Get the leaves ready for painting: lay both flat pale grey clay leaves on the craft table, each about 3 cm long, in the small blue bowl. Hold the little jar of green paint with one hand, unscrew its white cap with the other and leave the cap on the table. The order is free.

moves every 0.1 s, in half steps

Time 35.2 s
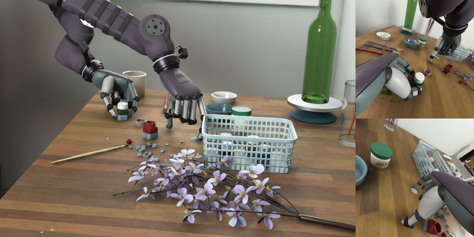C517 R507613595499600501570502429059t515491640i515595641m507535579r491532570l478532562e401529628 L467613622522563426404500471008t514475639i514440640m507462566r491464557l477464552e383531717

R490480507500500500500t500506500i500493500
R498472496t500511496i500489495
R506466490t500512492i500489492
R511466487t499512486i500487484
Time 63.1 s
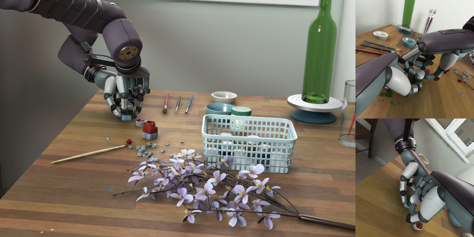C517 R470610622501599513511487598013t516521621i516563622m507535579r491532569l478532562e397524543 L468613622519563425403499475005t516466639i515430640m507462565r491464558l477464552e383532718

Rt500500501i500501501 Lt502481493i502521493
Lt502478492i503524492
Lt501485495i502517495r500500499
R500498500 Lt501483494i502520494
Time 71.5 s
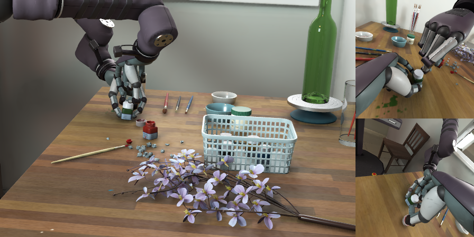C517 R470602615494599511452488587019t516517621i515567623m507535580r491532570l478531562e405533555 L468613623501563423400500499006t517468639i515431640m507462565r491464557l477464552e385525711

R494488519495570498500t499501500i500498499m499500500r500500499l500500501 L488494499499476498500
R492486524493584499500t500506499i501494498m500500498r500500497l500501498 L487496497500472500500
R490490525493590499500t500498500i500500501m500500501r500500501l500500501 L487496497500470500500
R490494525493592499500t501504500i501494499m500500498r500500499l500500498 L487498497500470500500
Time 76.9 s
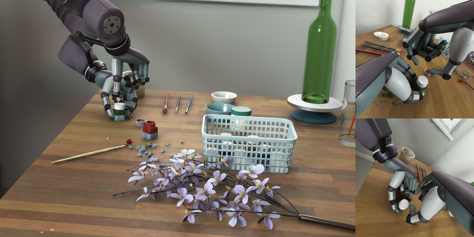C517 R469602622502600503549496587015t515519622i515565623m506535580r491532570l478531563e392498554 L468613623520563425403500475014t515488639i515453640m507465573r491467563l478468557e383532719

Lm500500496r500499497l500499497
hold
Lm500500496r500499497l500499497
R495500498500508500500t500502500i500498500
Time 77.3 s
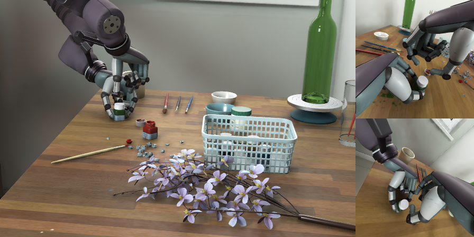C517 R469602622502600503549496587015t515519622i515565623m506535580r491532570l478531563e392498554 L468613623520563425403500475014t515488640i515453640m507464569r491466560l478467554e383532719

R489504497500518500500t501507499i501494498m500500497r500500498l500501498 Lt502467492m500499497r500499497
R484508495500528500500t500503499i500497499m500500499r500500499l500500499 Lr500498498l499499499
R482512496500534500500t501507498i501493497m500500497r500500497l500501498
R482514496500538500500t500499500i500499500m500500502r500500501l500500501 Lm500499499l499499499
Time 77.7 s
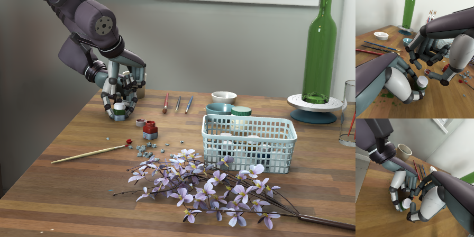C517 R467604622502600503561496579006t516526620i516559621m507535577r491532568l478532561e390492559 L468613623520563425403500475015t515488640i515453640m507463567r491464558l477465553e383532719

R484514495500540500500t501503500i501495499m500500499r500500499l500500499
R487514493499536498500t500497501i499503502m500500502r500500502l500499502
R493516495499532498500t500498501
R497512495497524499500m500500502r500500502
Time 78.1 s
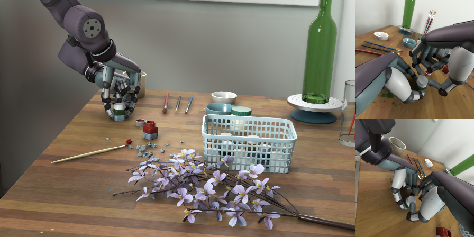C517 R466606621502600503576496565009t516524621i516561622m507535579r491532570l478531563e389484575 L468613623520563425403500475015t515488640i515453640m507463566r491464558l477465552e383532719

hold
hold
hold
hold
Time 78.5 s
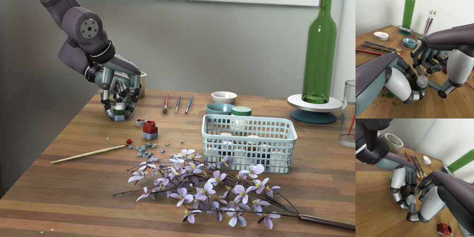C517 R466607620502600502578497562010t516523622i516561622m507535580r491532570l478531563e388483581 L468613623520563425403500475015t515488640i515453640m507463566r491464558l477465552e383532719

hold
R498502501t500498500i500502500
R498506501
R498508501
R498506501t500499500
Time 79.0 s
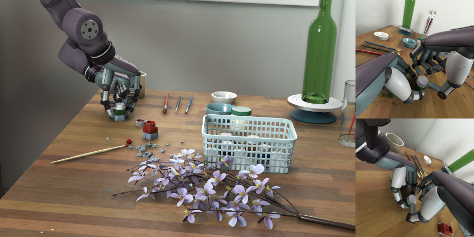C517 R466608620502600502578497562012t516522622i516563623m507535580r491532570l478531563e389483581 L468613623520563425403500475015t515488640i515453640m507463566r491464558l477465552e383532719

R498504501
hold
hold
Rt500505500i500495500
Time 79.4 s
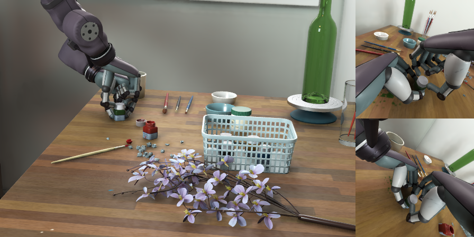C517 R466609620502600502578497562013t516521622i516563622m507535580r491532570l478531563e389484582 L468613623520563425403500475015t515488640i515453640m507463566r491464558l477465552e383532719

hold
Ri500498500
Rt500505498i501494497m500500499r500500498l500501498
Rt501512496i503487493m500500496r500500496l500500497
Rt502518493i504481489l500500497 Lt503467492i506530482l500499500
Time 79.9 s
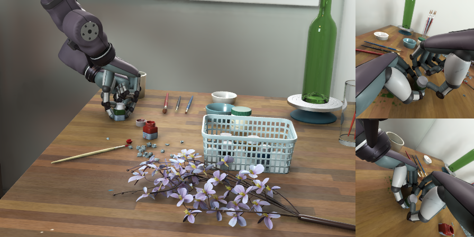C517 R466609620502600502578497562009t516524621i516561623m507535577r491532567l478532561e389484582 L468613623520563425403500475015t515488640i515453640m507463566r491464558l477465552e383532719

Rt502517494m500500496r500500496l500500497
R498502501t502518494i504480489m500500496r500501496l500501497
R498506501m500500496l500501497
R496512502i502480489m500500496r500501497l500501497
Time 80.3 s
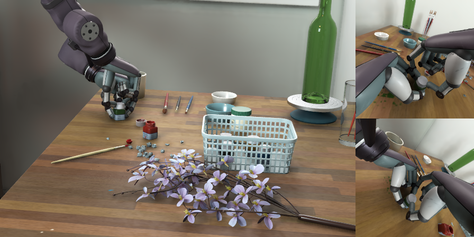C517 R466609620503600502578497562008t517524621i523561623m507535572r491533563l478532557e389484582 L468613623520563425403500475015t516488640i515453640m507463566r491464558l477464552e383532719

R494516501m500500496r500501497l500501497
R494520501
R496522500t503519493m500501497r500501497l500501497
R495522498500500500500
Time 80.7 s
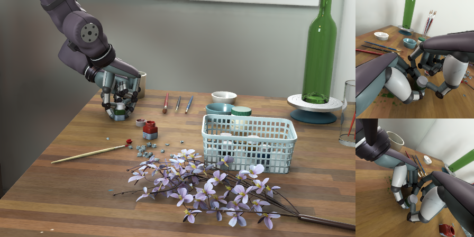C517 R466609621503600502578496562010t515523621i519560621m507535568r491534559l478534553e390484582 L468613623520563425403500475015t515488639i515453641m507463566r491464558l477464552e383532719

hold
R495520498t502520494i501482491m500502498r500502499l499501499
hold
hold
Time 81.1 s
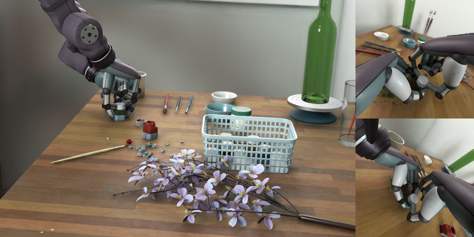C517 R466610621503600503578496562010t515523621i517560621m507538566r491536558l477535552e390485582 L468613623520563425403500475015t515488639i515453641m507463566r491464558l477464552e383532719

hold
R493518499
R494522501
hold
hold
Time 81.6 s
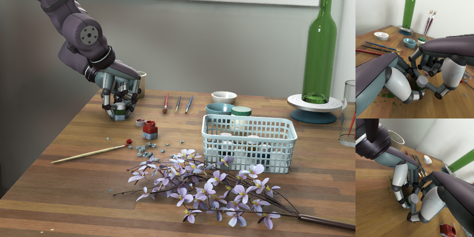C517 R466611621504600503578495562011t515523620i517560621m507538566r491537558l477535552e391485582 L468613623520563425403500475015t515487639i515453641m507463566r491464558l477464552e383532719

hold
R493516499
R493514499
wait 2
R496506500
R498500501
R498500501
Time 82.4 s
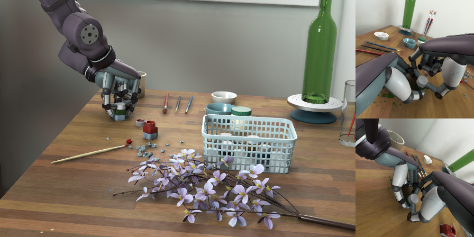C517 R466610621503600502578496562010t514524621i517560622m507538566r491537558l477535552e390485582 L468613623520563425403500475015t515487639i515453641m507463566r491464558l477464552e383532719

Rt502515496i501486493l500501500
Rt501505499i501495498l500501500
Rt500499500i501501500l500499500
Rt500497500i501503500l500499500
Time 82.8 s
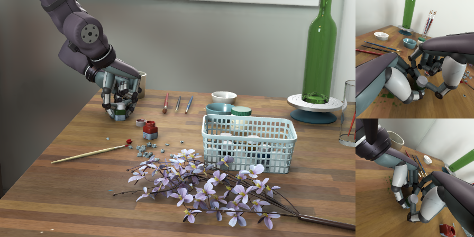C517 R466610621503600502578496562011t515523621i517561622m507538566r491537558l477535552e390485582 L468613623520563425403500475015t515487639i515453641m507463566r491464558l477464552e383532719

hold
hold
R497502499500498500500
R496500500505492493500
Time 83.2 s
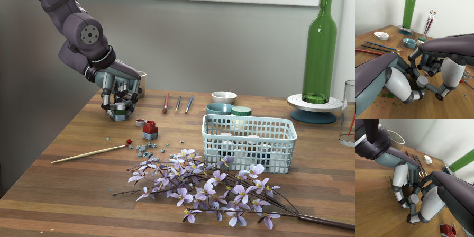C517 R466610621503600503578496563015t514520621i517562621m507538566r491537558l477535552e390485582 L468613623520563425403500475015t515487639i515453641m507463566r491464558l477464552e383532719

R494500501511486487500
R492498502511486487500i500501501
R495498503i500501501
Ri500501501
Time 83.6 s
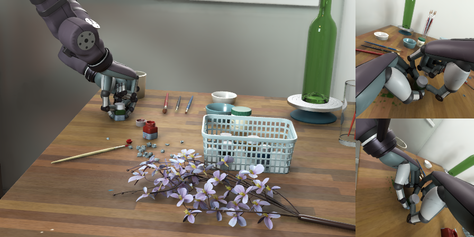C517 R466610621509599508573488567015t514520621i517563622m507538566r491537558l477535552e391486575 L468613623520563425403500475015t515487639i515453641m507463566r491464558l477464552e383532719

hold
hold
hold
Rt502504501i499496501m500497514r500496512l501497511
hold
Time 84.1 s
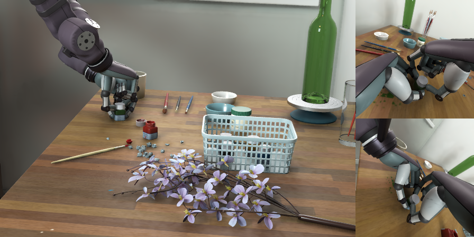C517 R466611621509599508573488567013t515521621i517563623m507536568r491535560l477533554e391487574 L468613623520563425403500475015t515487639i515453641m507463566r491464558l477464552e383532719

R499498498i500495500r500497510
Rt500502499i500497498l500500502
Rt501510497i502490494m500501497r500500497l500501497
Rt501517494i503483490m500500496l500500497
